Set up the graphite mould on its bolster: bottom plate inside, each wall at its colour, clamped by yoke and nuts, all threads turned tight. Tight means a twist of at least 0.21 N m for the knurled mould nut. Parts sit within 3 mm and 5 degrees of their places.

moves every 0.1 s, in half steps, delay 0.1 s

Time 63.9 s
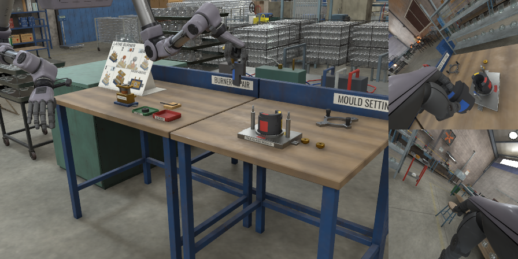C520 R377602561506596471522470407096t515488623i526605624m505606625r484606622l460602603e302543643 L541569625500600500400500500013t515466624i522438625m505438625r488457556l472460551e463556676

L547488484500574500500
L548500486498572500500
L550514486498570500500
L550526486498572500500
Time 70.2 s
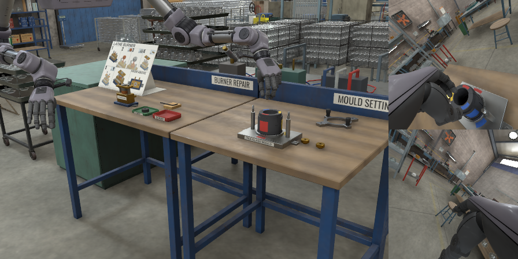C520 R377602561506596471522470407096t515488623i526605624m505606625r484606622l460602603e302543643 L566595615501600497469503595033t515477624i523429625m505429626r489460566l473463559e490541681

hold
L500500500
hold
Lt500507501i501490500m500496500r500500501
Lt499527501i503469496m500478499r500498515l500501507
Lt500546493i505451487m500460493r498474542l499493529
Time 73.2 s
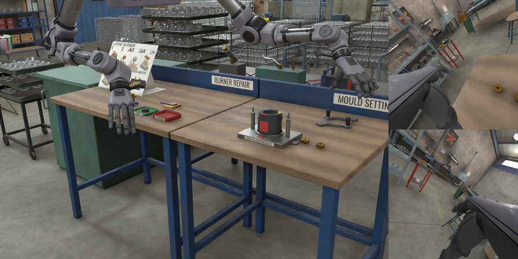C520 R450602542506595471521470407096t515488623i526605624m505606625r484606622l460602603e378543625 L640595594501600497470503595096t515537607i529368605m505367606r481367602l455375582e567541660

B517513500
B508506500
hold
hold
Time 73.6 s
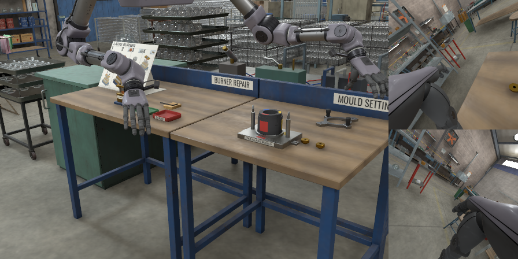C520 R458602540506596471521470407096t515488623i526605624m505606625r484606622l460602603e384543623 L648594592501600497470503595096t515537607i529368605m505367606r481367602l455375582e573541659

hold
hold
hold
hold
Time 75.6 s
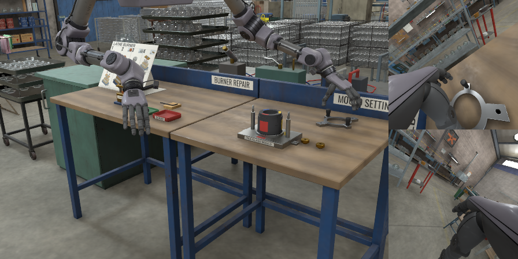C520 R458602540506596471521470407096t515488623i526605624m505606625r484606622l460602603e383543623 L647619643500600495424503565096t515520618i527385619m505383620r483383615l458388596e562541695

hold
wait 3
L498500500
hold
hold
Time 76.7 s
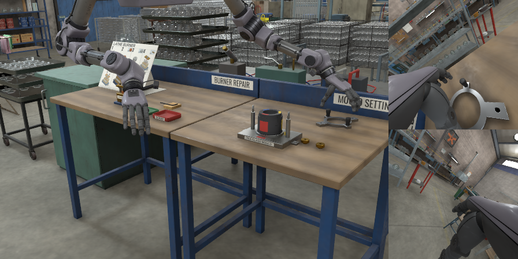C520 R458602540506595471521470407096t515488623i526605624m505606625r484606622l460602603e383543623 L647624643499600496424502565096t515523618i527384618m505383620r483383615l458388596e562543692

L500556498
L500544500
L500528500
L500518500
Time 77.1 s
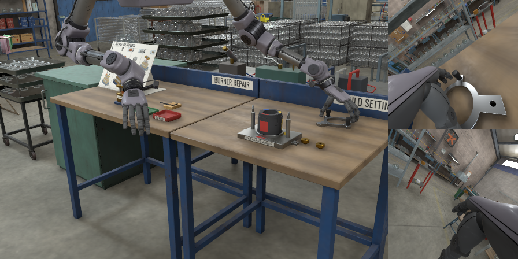C520 R458602540505595471521470407096t515488623i526605624m505606625r484606622l460602603e383543623 L647633643500600495423503564096t515523618i527384618m505383620r483383615l458388596e562545684

L500510500
hold
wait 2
Lt500497500i500504502m500505502r500502502l501503502
Lt500494503i499507505m500508505r501506504l501506505
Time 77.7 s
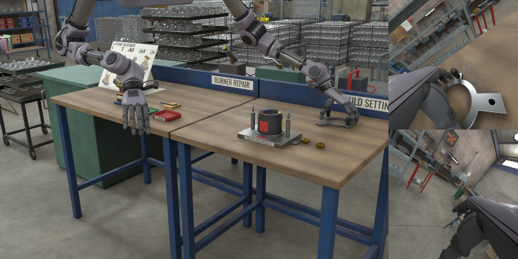C520 R458602540506596471521470407096t515488623i526605624m505606625r484606622l460602603e383543623 L647634643500600496423503564096t515523618i527384618m505383620r483383615l458388597e562546682

Lt500491505i499510506m500511506r501509506l502509506
Lt500490505i499511505m500511504r501511505l502509506
Lt500495502i499507502m500506501r501505503l501504503
Lt500490503i500505502m500502500r500505501l501503502
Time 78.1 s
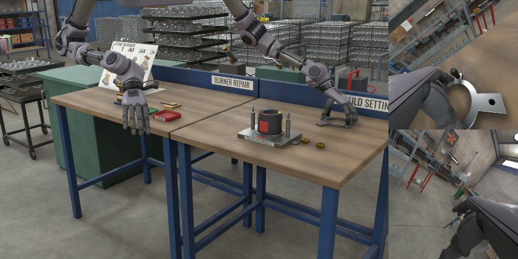C520 R458602540506595471521470407096t515488623i526605624m505606625r484606622l460602603e383543623 L647634643500600496423503564096t515516621i526394624m505394625r484394621l460398603e562546682

Lt501471506i499513504m500506501r500505500l501503502
Lt502452504i498523505m500512501
Lt502448501i498528505m500516501
Lt502449501i498528505m500517501r500507501
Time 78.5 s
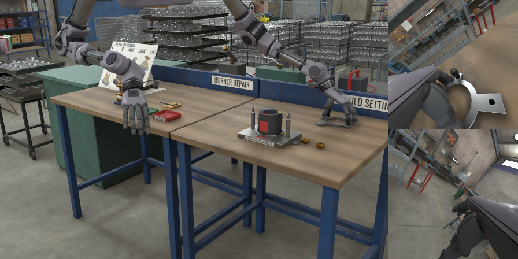C520 R458602540506595471521470407096t515488623i526605624m505606625r484606622l460602603e383543623 L647634643500600496423503564096t514512623i526393624m505393625r484398622l461402605e562546683

Lt503453502
Lt503459503i498525505m500516502
Lt503461504i498523505m500515502r500506501
Lt502479502i500502500m500514500r501512501
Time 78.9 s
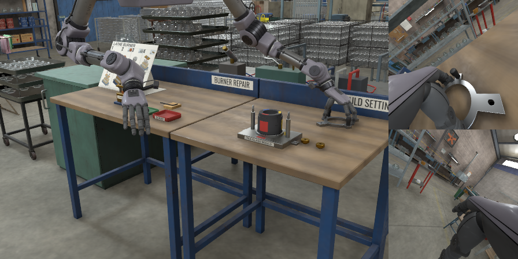C520 R458602540506595471521470407096t515488623i526605624m505606625r484606622l460602603e383543623 L647634643499600496423502564096t514513623i526394624m505393625r484399622l461402605e563546682

Lt502477502i499513503m500515500r501514501
Lr501513501
Lt498479502m500516501
Lt496480502
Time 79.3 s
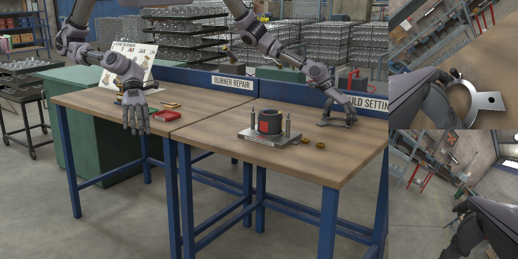C520 R458602540506595471521470407096t515488623i526605624m505606625r484606622l460602603e383543623 L647634643499600496423502564096t517512623i526393623m505393624r484400622l461402605e563546682

Lt495479502
Lt495479502r501512501
Lt495479502
hold
hold
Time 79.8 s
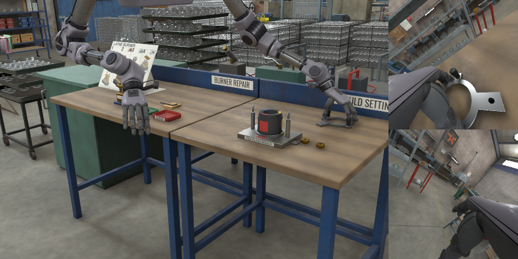C520 R458602540506595471521470407096t515488623i526605624m505606625r484606622l460602603e383543623 L647634643499600496423502564096t515512623i526393623m505393624r484400622l461402605e563546682

L500500500
L500498500
L500494500
L498486500
L492472496498504498500
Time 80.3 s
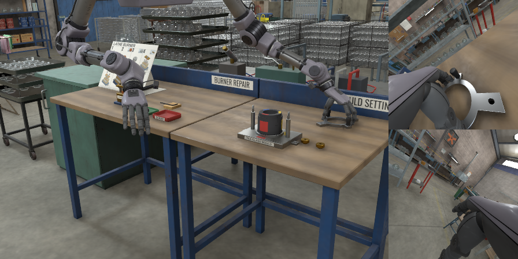C520 R457602540505596471521470407096t515488623i526605624m505606625r484606622l460602603e383543623 L646634643499600496423502564096t515512623i526393623m505393624r484400622l461402605e562546684

L480458491500510500500
L459446481500516500500
L441436472500522500500
L423432465500530500500
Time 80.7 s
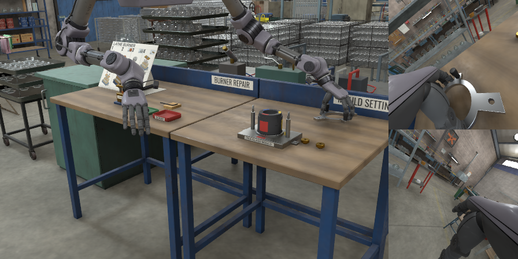C520 R458602540506596471521470407096t515488623i526605624m505606625r484606622l460602603e383543623 L641624640500600496429503570096t515512623i526393623m505393624r484400622l461402605e558543696

L413434461500534500500
L406438457498536502500
L404444455498536502500
L402446453498538502500
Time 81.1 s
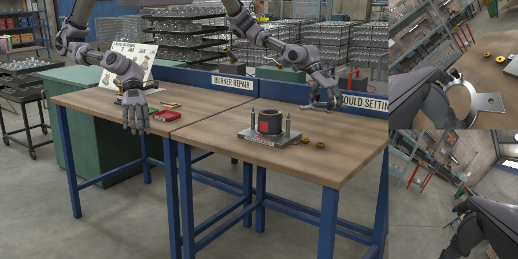C520 R457602540505596471521470407096t515488623i526605624m505606625r484606622l460602603e383543623 L622611632499600496448503585096t515512623i526393623m505393624r484400622l461402605e554538708

L400452453500538502500
L398456451500540502500
L396462452500540502500
L396468450498542502500
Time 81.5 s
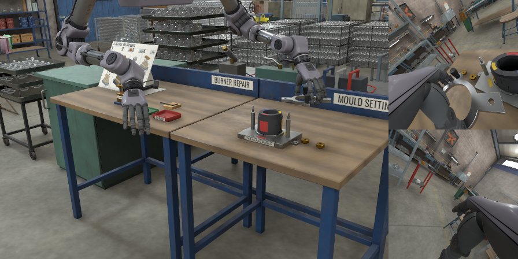C520 R457602540505596471521470407096t515488623i526605624m505606625r484606622l460602603e383543623 L602602623498600497472502596096t515512623i526393623m505393624r484400622l461402605e550538712

L394474450498542500500
L398482451498540500500
L404490455500536502500
L421502461500530502500
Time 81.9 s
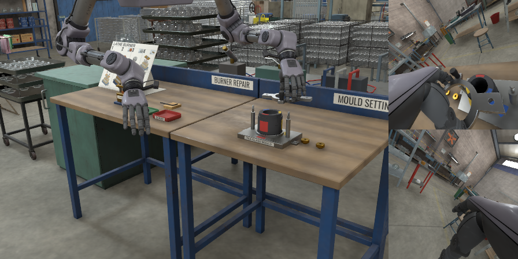C520 R457602540505595471521470407096t515488623i526605624m505606625r484606622l460602603e384543623 L580597613497600497500503600096t515512623i526393623m505393624r484400622l461402605e538548705

L439510468500524502500
L459514479500516502500
L480512489500510500500
L492510494
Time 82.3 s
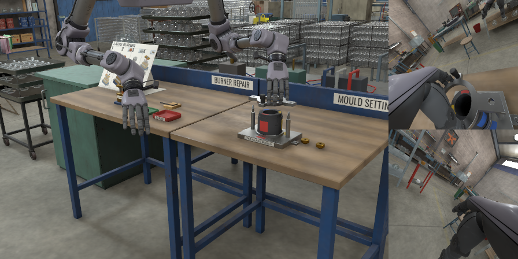C520 R457602540505595471521470407096t515488623i526605624m505606625r484606622l460602603e383543623 L569599608496600498515503599096t515512623i526393623m505393624r484400622l461402605e528554696

L496506498
hold
L500500500
hold
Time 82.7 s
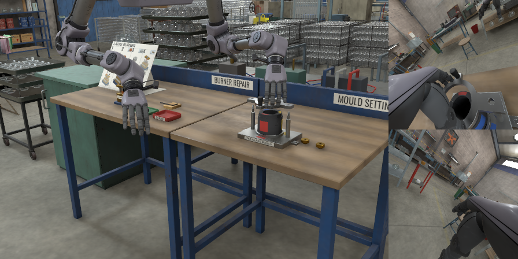C520 R458602540506596471521470407096t515488623i526605624m505606625r484606622l460602603e383543623 L568601607496600498516503599096t515512623i526393623m505393624r484400622l461402605e527555695

hold
L502502500500502500500
L504508500502502500500
L504510498
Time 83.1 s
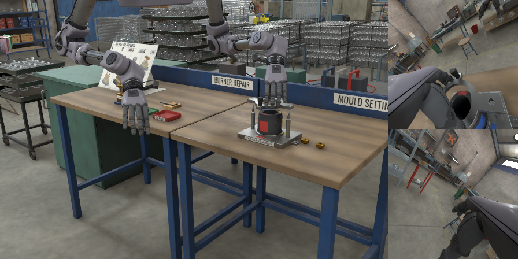C520 R458602540506596471521470407096t515488623i526605624m505606625r484606622l460602603e383543623 L569602607496600499517502599096t515512623i526393623m505393624r484400622l461402605e527555694

L502510498
L502510500
L502510500
L500510500
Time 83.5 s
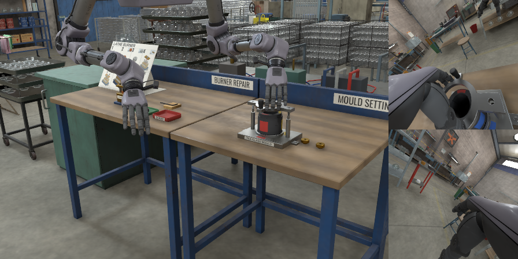C520 R458602540505596471521470407096t515488623i526605624m505606625r484606622l460602603e383543623 L569604607496600499517502599096t515512623i526393623m505393624r484400622l461402605e527555693

L500510500
hold
L500502500
hold
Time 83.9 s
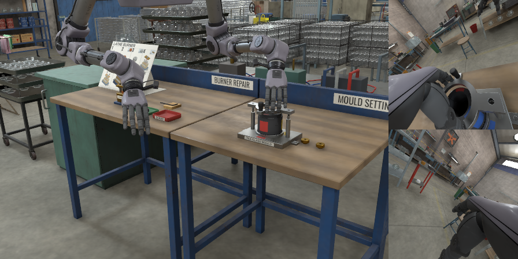C520 R458602540506596471521470407096t515488623i526605624m505606625r484606622l460602603e383543623 L569605607496600499517502599096t515512623i526393623m505393624r484400622l461402605e526555693

hold
L500506500
L500512500
L500516500
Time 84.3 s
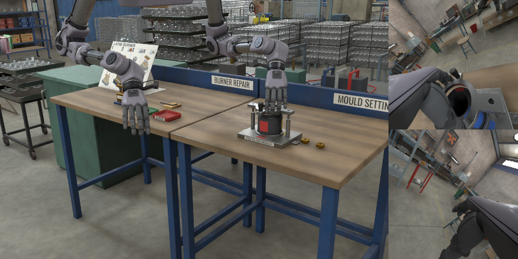C520 R458602540505595471521470407096t515488623i526605624m505606625r484606622l460602603e383543623 L569607607496600499517502599096t515512623i526393623m505393624r484400622l461402605e526556693

L502516500
L500518500
L498522502
L498522502
